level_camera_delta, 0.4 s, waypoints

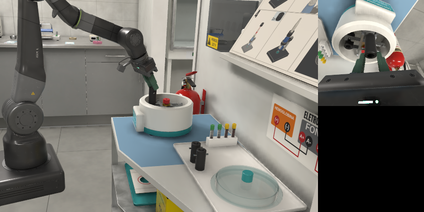R -9 343 1261, 40 87 27, -57 0 82, 29. Base. Camera 532, 2 32 95, 100 -5 0

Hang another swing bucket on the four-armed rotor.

R499504500500500500492 B500500500
